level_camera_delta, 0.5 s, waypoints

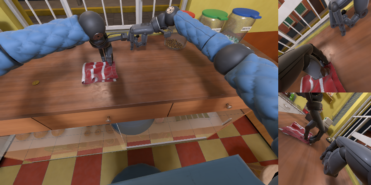R -35 302 538, -40 91 2, -91 -40 5, 0, tips 23 43 81, 23 47 124, 6 44 75, -13 40 67. L -141 326 458, 0 100 0, 22 0 -98, 12, tips 17 -31 123, 25 -61 124, 6 -58 125, -13 -57 121. Camera 1268, 0 78 62, 100 0 0

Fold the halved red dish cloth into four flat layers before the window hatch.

R500500500t500501500i500501500m500500501r500499501 L499499502500500500488t500493500i499508500m500511500r500510499
